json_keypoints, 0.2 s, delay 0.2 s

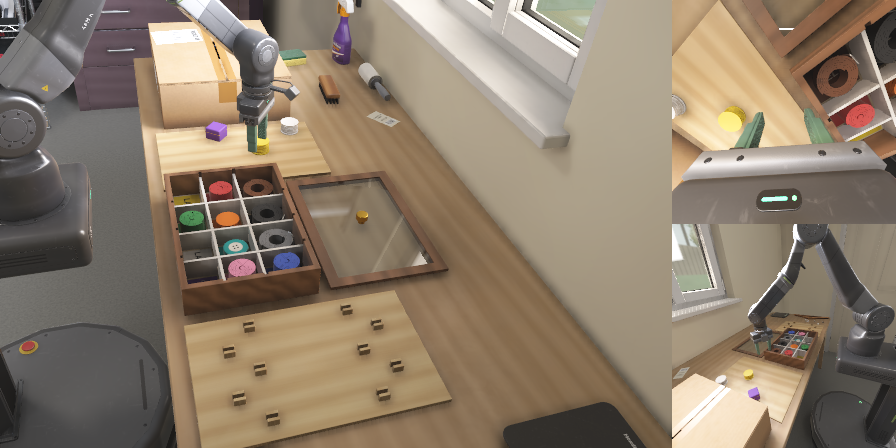R 554 166 112, 0 -1 -100, -54 -84 1, 57. Base. Camera 290 -1059 853, 29 73 -62, 95 -31 8
{"arm": {"points": [554.4, 166.8, 232.5, 575.1, 198.6, 112.3, 533.5, 133.6, 112.7]}, "base": [0.0, 0.0, 0.000]}

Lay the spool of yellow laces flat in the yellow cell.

{"arm": {"points": [584.1, 264.9, 230.3, 603.5, 298.1, 110.2, 563.6, 232.0, 110.3]}, "base": [-0.2, -0.2, 0.000]}
